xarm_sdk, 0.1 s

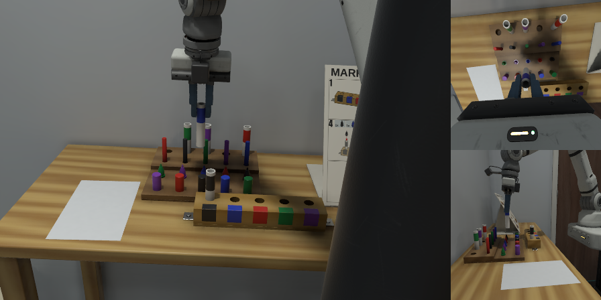R 604 222 180, 12 -1 -99, -6 -100 0, 17. Base. Camera -177 219 463, 90 -6 -43, -4 -100 4
arm.set_servo_cartesian([603.9, 222.5, 180.4, -179.9, -7.0, -3.3])
arm.set_gripper_position(133)
base.move(0.0, 0.0, 0.0)

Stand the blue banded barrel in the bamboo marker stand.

arm.set_servo_cartesian([555.8, 193.3, 179.1, -180.1, -6.6, -3.3])
arm.set_gripper_position(2)
